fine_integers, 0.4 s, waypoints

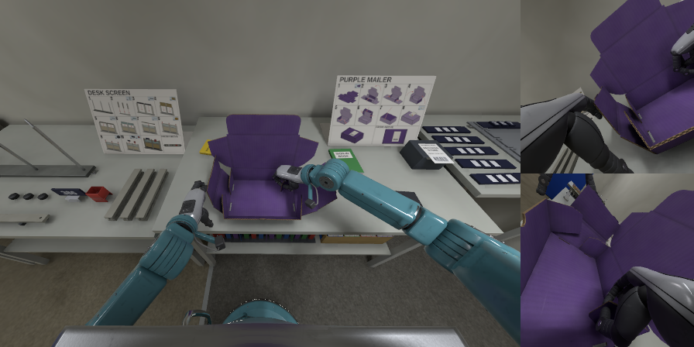R 536 -78 35, 21 12 -97, 58 79 22, 0, tips 16 34 107, 20 48 107, 7 46 59. L 421 161 86, 43 -8 -90, -90 -18 -41, 96, tips 15 12 123, 21 -106 124, 4 -106 125. Base. Head 0 50. Camera 149 1 560, 64 0 -76, 0 -100 0
53617,-7786,3473,9389,28155,2685,0,1615,3375,10694,1983,4791,10748,695,4556,5926,42131,16114,8603,-21806,18532,-5628,9600,1503,1205,12290,2092,-10591,12403,421,-10610,12503,0,0,0,10,8723

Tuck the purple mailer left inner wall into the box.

53374,-8068,1465,9493,28451,2685,0,1833,4442,9887,2279,3305,9513,657,4517,6268,43306,11404,9115,-20944,17954,-4789,9600,1513,1201,12291,2107,-10516,12459,427,-10638,12536,-2,0,0,37,8727
